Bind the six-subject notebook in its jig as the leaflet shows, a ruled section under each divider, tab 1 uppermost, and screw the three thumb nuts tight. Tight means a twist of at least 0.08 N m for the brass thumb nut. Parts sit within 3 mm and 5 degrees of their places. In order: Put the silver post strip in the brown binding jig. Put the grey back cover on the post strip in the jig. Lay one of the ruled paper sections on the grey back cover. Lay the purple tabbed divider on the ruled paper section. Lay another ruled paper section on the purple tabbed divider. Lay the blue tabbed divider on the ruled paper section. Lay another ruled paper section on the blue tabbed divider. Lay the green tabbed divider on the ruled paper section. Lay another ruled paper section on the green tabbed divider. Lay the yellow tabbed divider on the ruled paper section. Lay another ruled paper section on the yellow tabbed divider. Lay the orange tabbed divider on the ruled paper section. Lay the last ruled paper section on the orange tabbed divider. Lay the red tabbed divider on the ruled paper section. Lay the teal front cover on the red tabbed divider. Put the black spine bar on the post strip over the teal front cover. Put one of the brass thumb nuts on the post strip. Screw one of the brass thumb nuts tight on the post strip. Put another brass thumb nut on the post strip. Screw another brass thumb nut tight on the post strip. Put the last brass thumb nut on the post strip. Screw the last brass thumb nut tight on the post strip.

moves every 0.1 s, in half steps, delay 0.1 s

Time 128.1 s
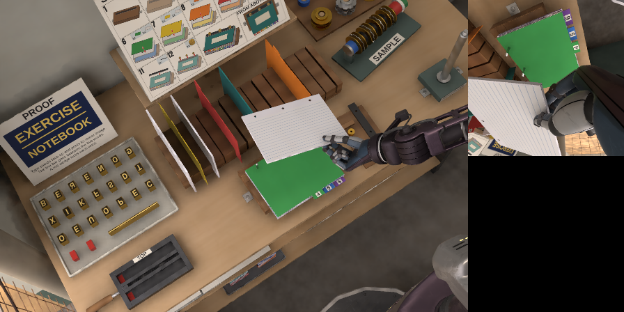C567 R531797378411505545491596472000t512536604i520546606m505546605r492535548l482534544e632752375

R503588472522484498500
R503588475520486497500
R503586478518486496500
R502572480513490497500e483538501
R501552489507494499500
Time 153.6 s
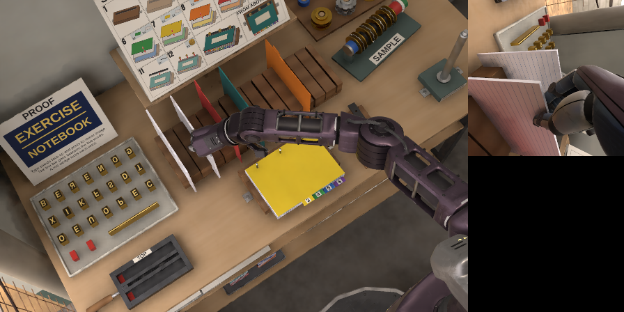C567 R457814389467579551416500446000t513535604i521546605m505546605r492534548l482534544e555773366

R500430497
R500402497t506535477i495480490r499501499l500501499
R500384497
R500372497
R500372497e497426505
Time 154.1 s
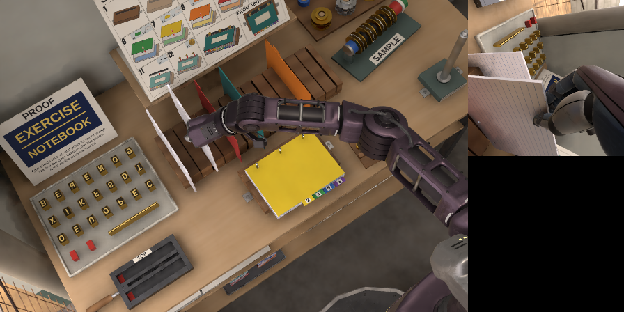C567 R457800389466579551416500446000t513536604i520546605m505546605r492535547l482535543e555765369

R502372496502500499500
R506386495504498499500
R523420490514490499500
R542460485525482496500
R555490482533476494500
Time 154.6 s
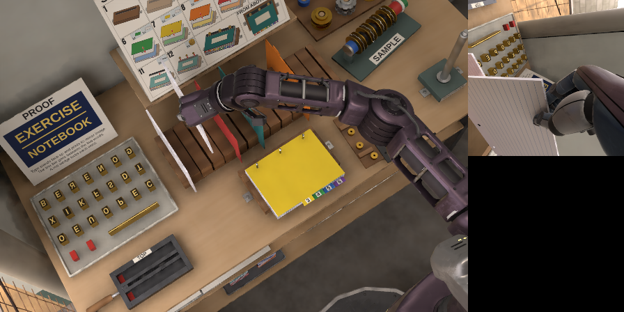C567 R458772388466578552417501445000t513536604i519546606m505546605r491535547l482535542e555750370

R559502481536474494500
R559508481536472494500
R559510481536472494500
R559512481537474491500
R559512481538474493500
